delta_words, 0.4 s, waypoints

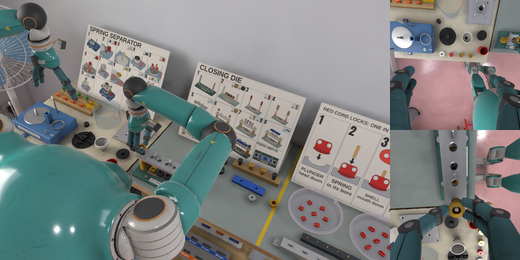R -157 862 798, 1 100 -4, -49 -3 -87, 19, tips 0 -17 145, 12 17 147, -12 19 147. L -416 666 852, 0 100 0, 87 0 -49, 126, tips 0 75 145, 12 -74 147, -12 -74 147. Base. Camera 1794, 2 70 71, 100 -3 0

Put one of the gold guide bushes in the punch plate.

R down 19 close 14t500510496i500492497m500491497 B500500500
